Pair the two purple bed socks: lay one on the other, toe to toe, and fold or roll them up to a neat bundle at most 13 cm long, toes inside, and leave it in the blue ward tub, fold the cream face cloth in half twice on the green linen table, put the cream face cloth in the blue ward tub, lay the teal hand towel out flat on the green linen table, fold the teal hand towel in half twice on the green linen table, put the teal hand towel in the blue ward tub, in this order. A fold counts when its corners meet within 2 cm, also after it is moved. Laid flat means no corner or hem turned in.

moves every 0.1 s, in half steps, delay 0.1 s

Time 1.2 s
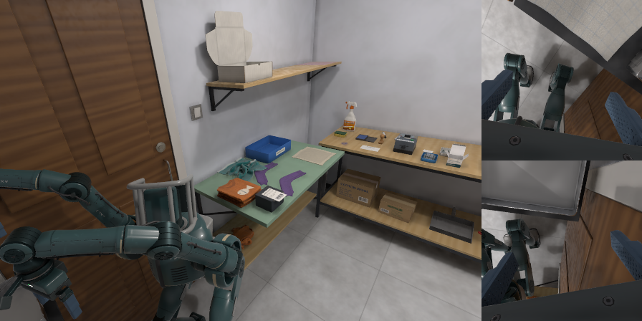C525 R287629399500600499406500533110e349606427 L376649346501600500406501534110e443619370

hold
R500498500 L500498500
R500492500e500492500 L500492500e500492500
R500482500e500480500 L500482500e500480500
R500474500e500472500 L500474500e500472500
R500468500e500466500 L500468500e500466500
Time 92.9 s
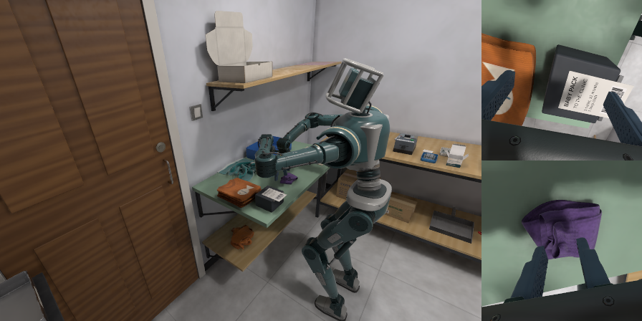C525 R563687577514597517546478586036e609617618 L528670537500600500577500436105e520613462

R518484513487446498500 L500500500
R520486512487444498500
R521488513488444500500
R519488514488444500500
R518488513491444500500
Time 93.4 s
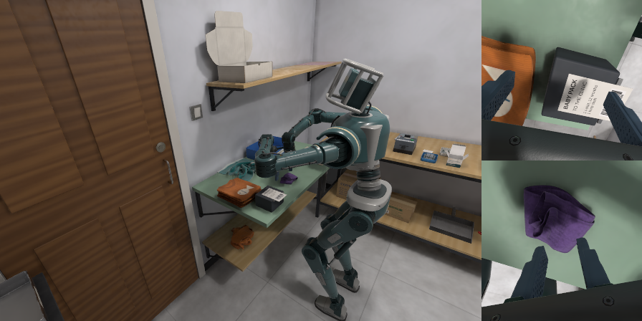C525 R568683581508599510494491599036e617613627 L529670537500600500577500436105e520614463

R518488513491442500500
R518488513492442502500e531488524
R521488513492444502500e534486524
R521488513492444502500
R518488513493446504500
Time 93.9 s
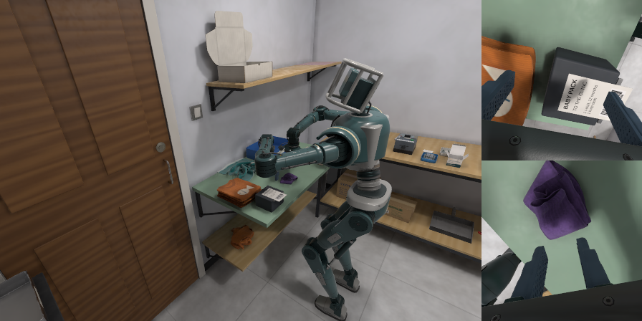C525 R573679584502600503443498582036e625611634 L529670537500600500577500436105e520614462

R511492508496468505500
R504498503498490501500
hold
hold
R500500500500500500540
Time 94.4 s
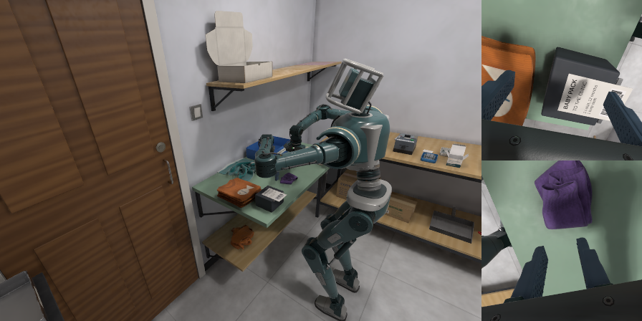C525 R576678586500600500424500565036e630611637 L529670537500600500577500436105e520614462

R500500500500500500540
R500500500500500500540
R500500500500500500540
R500500500500500500540
R500500500500500500537
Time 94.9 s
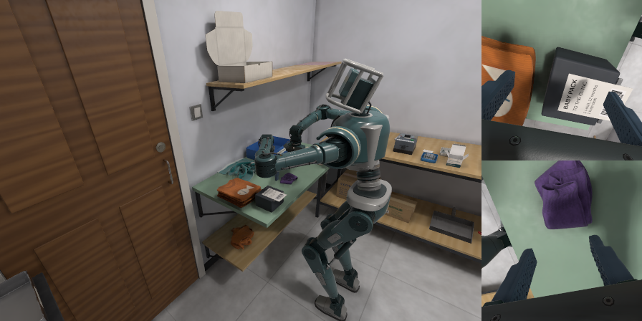C525 R576678586500600500424500565068e630611637 L529670537500600500577500436105e520614462

hold
hold
hold
hold
R484516493
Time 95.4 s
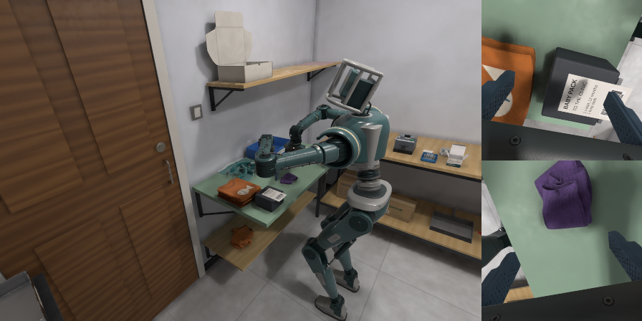C525 R576678586500600500424500565105e630611637 L529670537500600500577500436105e520614463

R458542478502500499500
R450560473
R464566481
R482564492500500500500
R494558497e491526489
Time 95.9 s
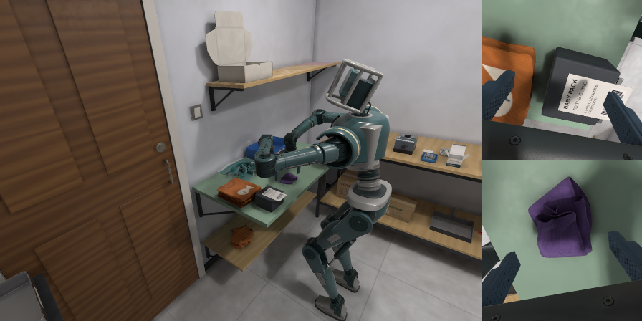C525 R567689581501600500424500565105e622618630 L529670537500600500577500436105e520614463

R499556498e495522491
R500554500
R501544502
hold
R500504500
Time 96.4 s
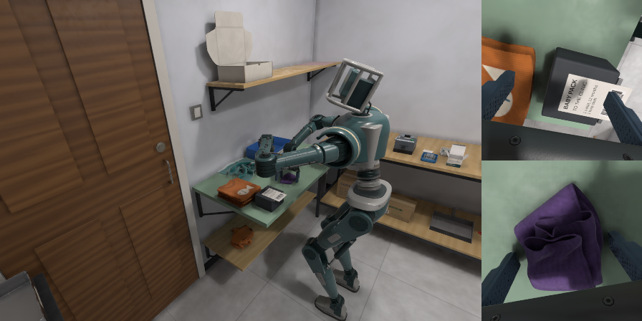C525 R567704581501600500424500565105e620625628 L529670537500600500577500436105e520614463

hold
hold
R500498500500500500460
R500498500500500500460
R500500500500500500460
R500500500500500500460
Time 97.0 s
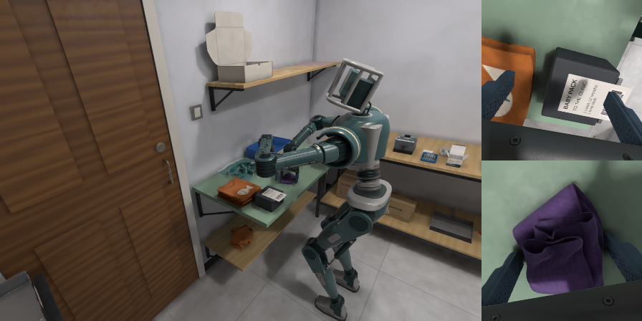C525 R567704581500600500424500565092e620625628 L529670537500600500577500436105e520614463

R500500500500500500460
R500500500500500500460
R500500500500500500490
R500500500500500500490
R500500500500500500490
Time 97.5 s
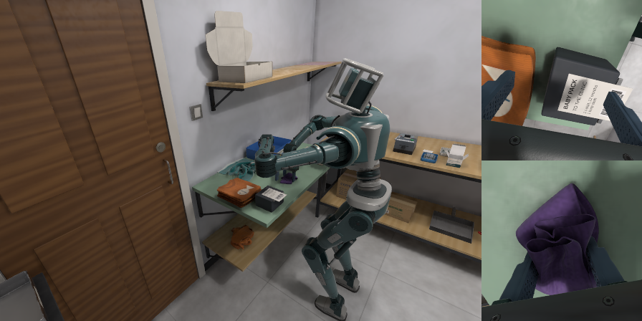C525 R567704581500600500424500565049e620625628 L529670537500600500577500436105e520614463

R500500500500500500490
R500500500500500500490
R500500500500500500490
R500500500500500500490
R500500500500500500490
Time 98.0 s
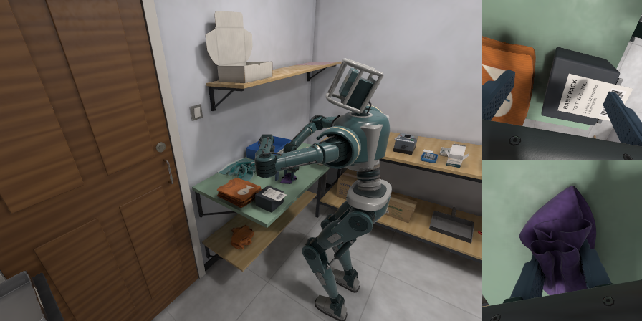C525 R567704581500600500424500565032e620625628 L529670537500600500577500436105e520614463

R500500500500500500490
R501502502500500500490
R501502502500500500490
R500502500500500500493
hold
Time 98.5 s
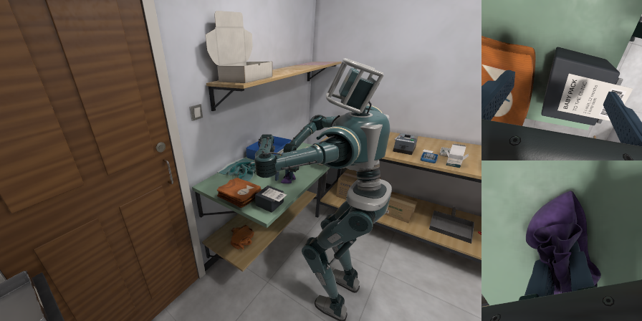C525 R567704581500600500424500565016e620625628 L529670537500600500577500436105e520614463

hold
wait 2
R500468500 L514504522500498500460
R501436502 L530506545500494500460
R504424511500504500500 L536508556500492500460
R508428523500512500500 L535508554500492500460
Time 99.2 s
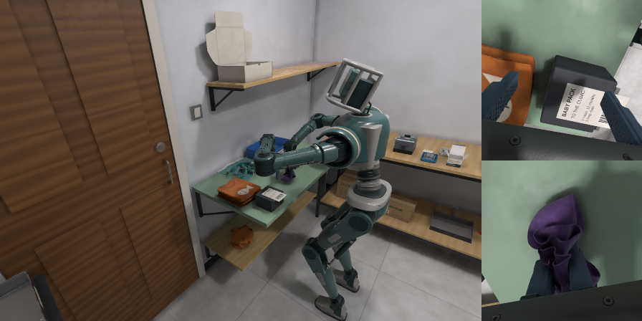C525 R567697581500600500424500565015e621622629 L532671542500600500578500438093e519614468

R515436547500524500500e534462529 L534508552500492500460
R523450567499536498500e549468535 L534506552501492502460
R529462582499544498500e563474539 L535508554501492502460
R531468585500546500500e568478536 L536508553500492500460e503504560
R531468588500546500500e568482531 L535508551500494500464e508502564
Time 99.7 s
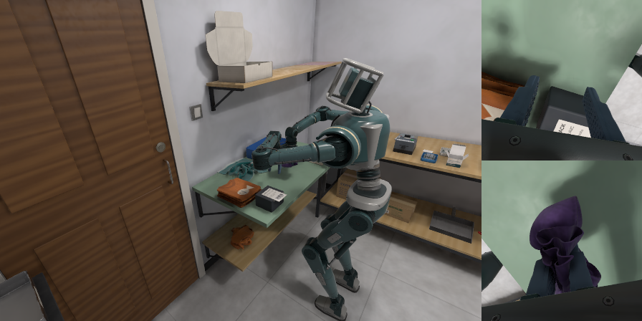C525 R572682596500600500444500583014e632612638 L541673557500600500583500444048e518617486

R531468588500546500500e565482526 L534506552500494500500
R531470588500546500506 L531508547502494499500
R531468588500546500500 L526506538502494499500
R532468587500546500500 L513502520
R532468587500546500500 L503500505
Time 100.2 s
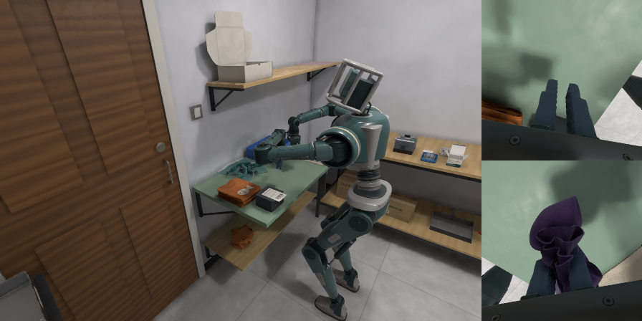C525 R580673620500600500484500599014e650608645 L550675570500600500586499449012e521618501

R530470586500546500500
R529472580500544500500e539482504 L500500500
R518482549502526499500e522488502
Re504494500
hold
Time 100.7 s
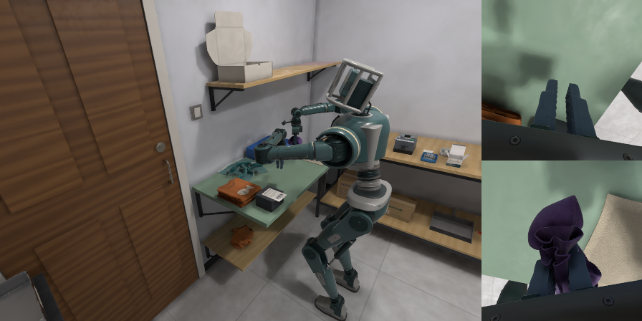C525 R587665641500600500522500598014e662605647 L551675571500600500586500450012e521618502

R497500499500500500500
R500500500
hold
hold
hold
R500500500500502500500 B501498500
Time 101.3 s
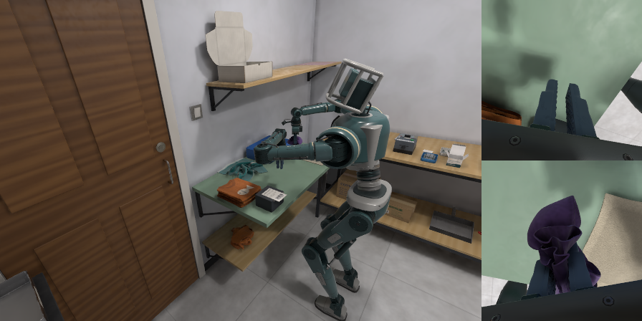C525 R587665641500600500522500598014e662605647 L551675571500600500586500450012e521619502

B502496500
B502495500
B503494500
B504493500
B504492500
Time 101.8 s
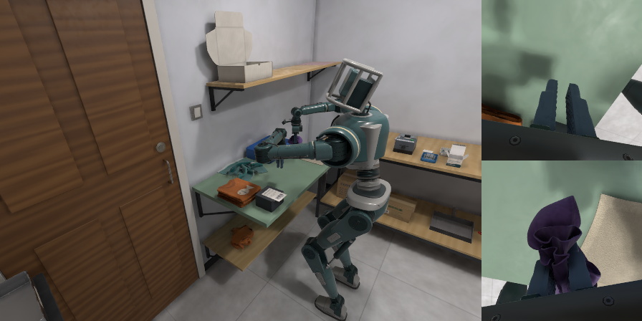C525 R588665644500600500523500597014e662605649 L551675574500600500586500450012e521619504

B505492500
B505491500
B505491500
B504492500
B504492500
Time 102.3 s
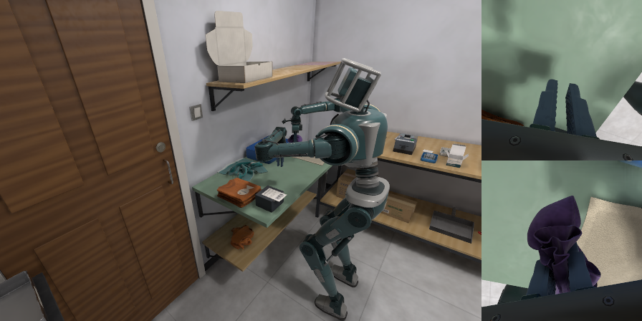C525 R589665649500600500523500597014e663605654 L552675579500600500586500450012e522619509

B504492500
B504493500
B504494500
B503496500
B502497500
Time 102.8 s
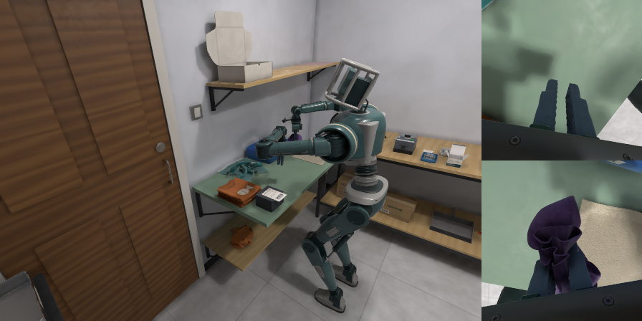C525 R589665654500600500523500597014e664605659 L553675584500600500586500450012e523619514

hold
hold
B500499500
B501497500
B502496500
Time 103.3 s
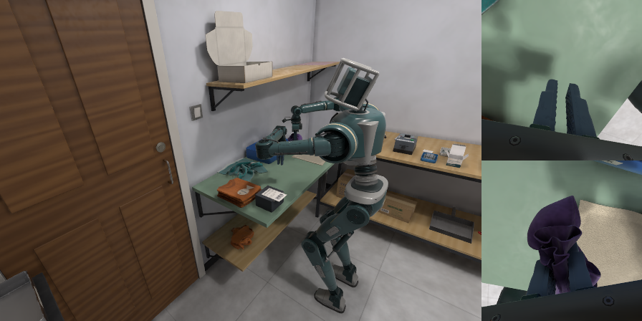C525 R590665654500600500523500597014e664605660 L553675584501600500586500450012e523619515

B503495500
B504494500
B504492500
B504492500
B505492500
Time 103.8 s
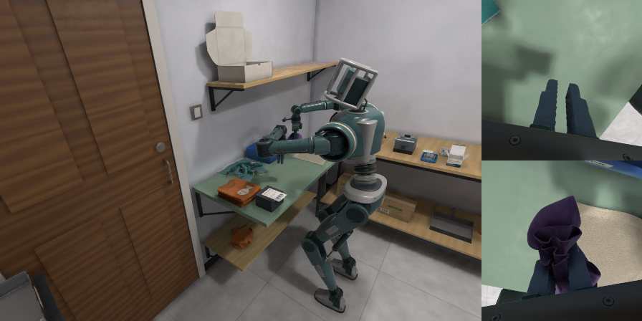C525 R590665658500600500523500597014e665605663 L554675588501600500586500450012e524619518

B505491500
B505491500
B504492500
B504492500
B504493500
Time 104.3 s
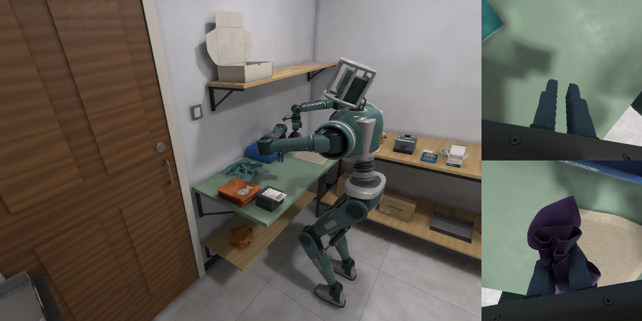C525 R592665664500600500523500597014e666605668 L555675594500600500586500450012e525619524

B504494500
B503495500
B502496500
B501497500
hold
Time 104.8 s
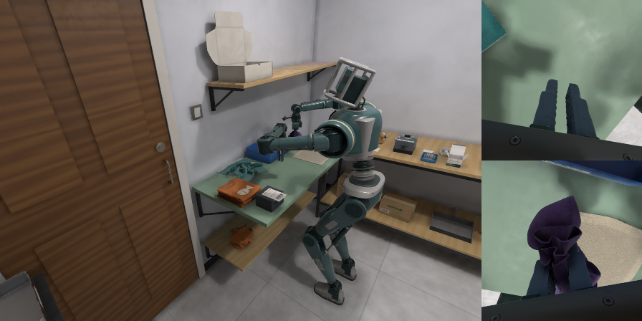C525 R592665667500600500523500597014e667605672 L556675597500600500586500450012e526619527

hold
hold
R482502537500514500500
R462506576500528500500
R454506587500534500500
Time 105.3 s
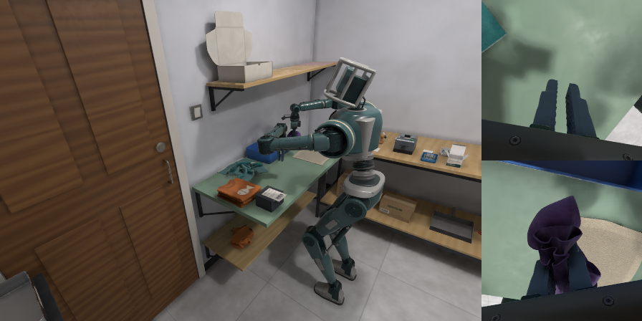C525 R589665673500600500530500595014e665605672 L556675597500600500586500450012e526619528

R456506586501534502500
R456506586501534502500
R456508586503534501500
R458524576504528503500e430514477
R464542563506522506500e436520476
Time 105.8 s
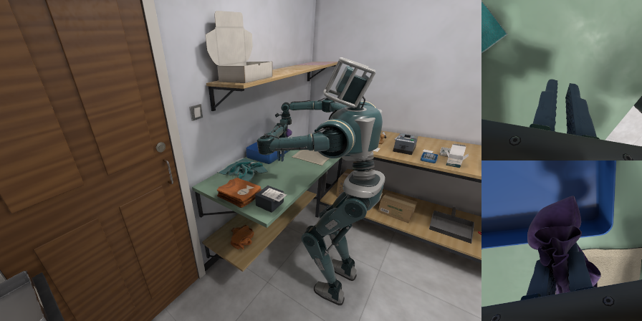C525 R577668696500600500558500582014e648608669 L556675597500600500586500450012e526619528

R475560541509514509500
R482574521511506512500
R490576510510500513500
R493572508508500510500
R494566506
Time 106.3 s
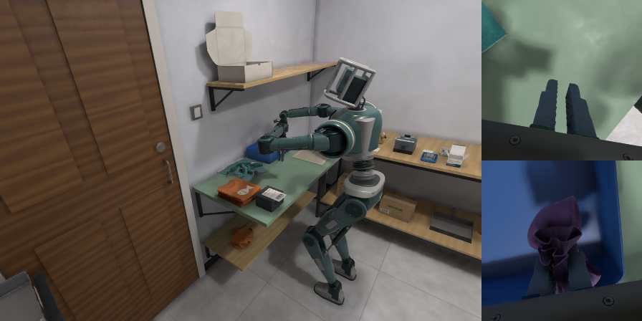C525 R572684704492599507564500577013e641616665 L556675597500600500586500450012e526619528

R496558500502500503500
R498554501
R500548500
R500530500
hold
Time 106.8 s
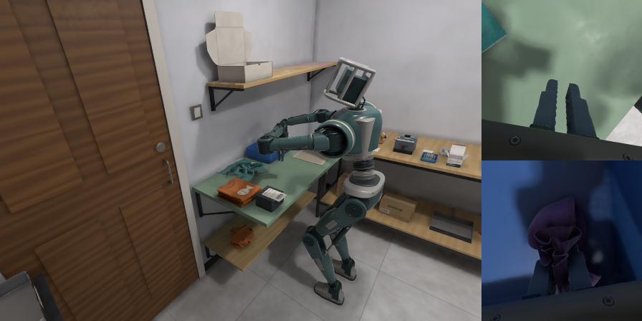C525 R571701704489599509564500577013e639625662 L556675597500600500586500450012e526619528

hold
hold
R500500500
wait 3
R500500500500500500540
R500500500500500500540
R500500500500500500540
R500500500500500500540
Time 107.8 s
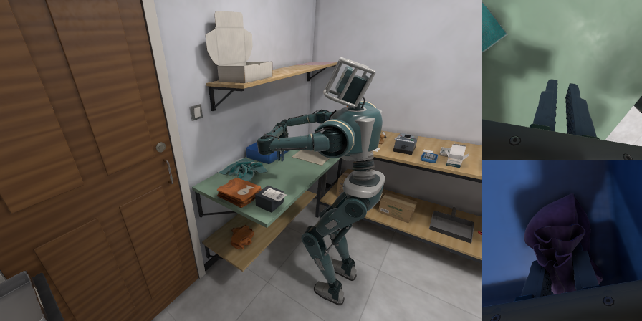C525 R571701705489599509564500577026e638626662 L556675597500600500586500450012e526619528

R500500500500500500535
hold
hold
hold
hold
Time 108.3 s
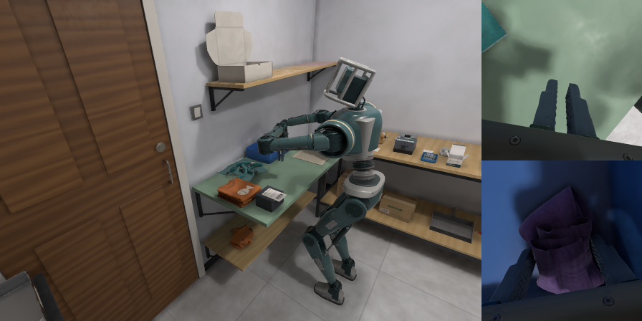C525 R571701705489599509564500577070e638626662 L556675597500600500586500450012e526619528

hold
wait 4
R500484500
R502458499e512470514
R503438496
R504432495499502498500
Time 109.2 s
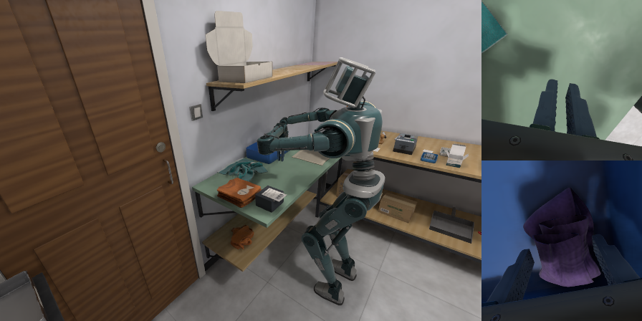C525 R571695704489599509564500577070e640623663 L556675597501600500586500450012e526619528

R504428495497502495500
R506422494492500490500
R510418492490500490500
R511416491489500488500
R508434493491500489500
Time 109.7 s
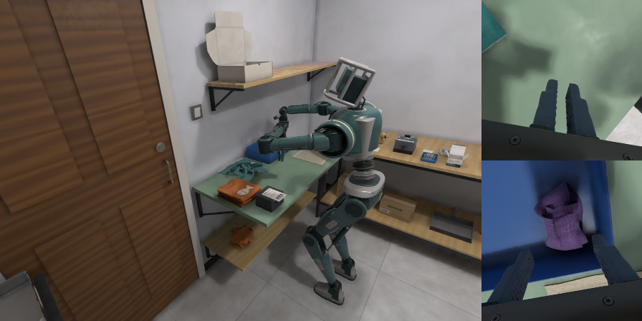C525 R573674703496600503564500576070e641613666 L556675597501600500586500450012e526619528

R502470495494500494500
hold
hold
hold
hold
R519502476502476499460e542488518 Le500500500
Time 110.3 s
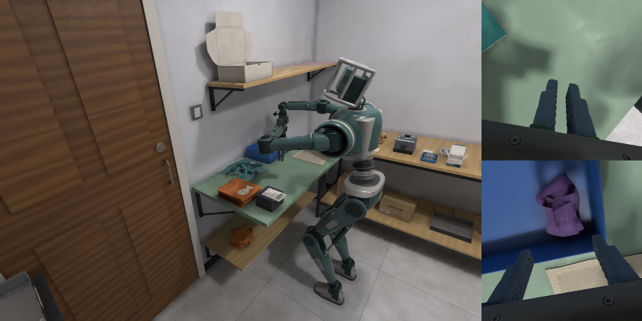C525 R574668702500600500564500577070e638609664 L556675597500600500586500450012e526619528

R537502447500454500460 L498500501
R547500437500446500460
R546500435500442500460
R544500435499442498460
R541500438499444498500 L499500498
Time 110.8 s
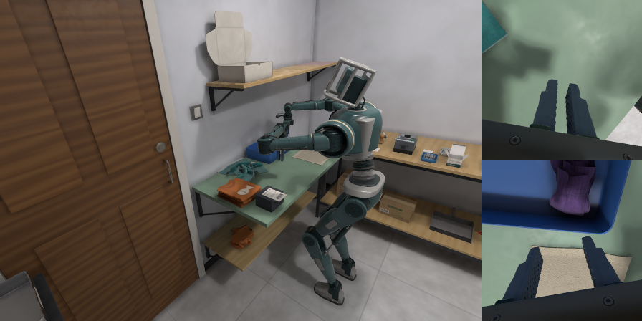C525 R583668689500600501530499595043e656607671 L556675597501600500586500450012e526619528

R537502443497442499500e547492506
R531506449497442499500
R520508454499442498500
R514512460499442498500
R508514468500444500500
